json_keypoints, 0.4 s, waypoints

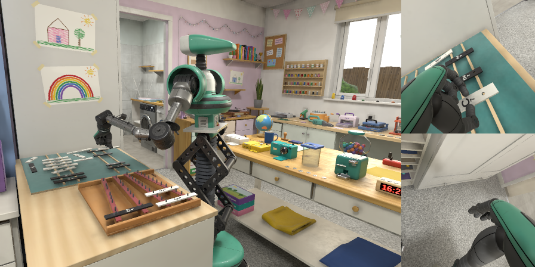R 316 -242 64, -24 -14 -96, 97 1 -24, 96, tips 15 -12 123, 21 106 124, 4 106 125, -13 107 122, -28 104 102. L 431 283 75, -10 -17 -98, -84 54 -1, 8, tips 18 -30 107, 18 -62 108, 6 -44 63, -10 -42 57, -21 -41 51. Base. Camera -434 1376 442, 30 -93 -20, -95 -31 3
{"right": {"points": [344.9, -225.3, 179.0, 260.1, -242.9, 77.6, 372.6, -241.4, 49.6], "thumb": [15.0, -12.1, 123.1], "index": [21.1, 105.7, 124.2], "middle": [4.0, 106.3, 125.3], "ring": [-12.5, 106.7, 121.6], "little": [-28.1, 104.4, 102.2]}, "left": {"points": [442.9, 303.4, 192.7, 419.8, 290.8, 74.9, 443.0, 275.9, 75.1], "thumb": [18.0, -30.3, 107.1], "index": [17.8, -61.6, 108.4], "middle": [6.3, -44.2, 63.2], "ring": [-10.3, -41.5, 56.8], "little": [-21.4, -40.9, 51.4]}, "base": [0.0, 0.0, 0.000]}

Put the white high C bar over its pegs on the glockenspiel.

{"right": {"points": [344.3, -225.0, 179.4, 259.6, -242.6, 78.0, 372.2, -241.2, 50.1], "thumb": [14.9, -12.0, 123.1]}, "left": {"points": [356.6, 358.9, 196.0, 335.6, 343.9, 78.4, 352.3, 332.9, 78.5], "thumb": [18.8, -39.3, 102.4], "index": [19.6, -51.7, 103.7], "middle": [6.3, -44.3, 63.2], "ring": [-10.5, -41.7, 56.7], "little": [-21.4, -41.8, 50.5]}, "base": [0.1, 0.0, 0.000]}
